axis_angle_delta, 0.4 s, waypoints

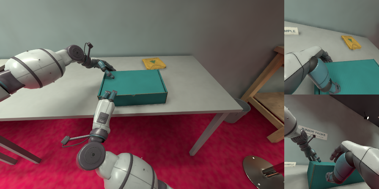R 648 128 95, 90 4 -43, 41 -44 80, 50, tips 21 23 153, 30 93 154, 6 94 154. L 914 131 85, -24 -70 -68, -95 3 30, 86, tips 24 -3 153, 30 -108 154, 6 -111 154. Base. Head -5 42. Camera 247 -7 489, 74 -7 -67, -9 -100 0

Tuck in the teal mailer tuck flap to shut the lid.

right position: -0.3 -0.3 0.4; rotation: -0.63 -0.30 0.72 2.1; gripper: 5.1; thumb: 0.0 0.0 0.0; index: 0.0 0.0 0.0; middle: 0.0 0.0 0.0
left position: 0.3 0.0 1.0; rotation: 0.43 -0.90 0.08 0.6; gripper: 8.2; thumb: -0.3 -0.4 0.0; index: 0.0 0.0 0.0; middle: 0.0 0.1 0.0
base: 0.0 0.0 0.0
head: -0.1 -0.1
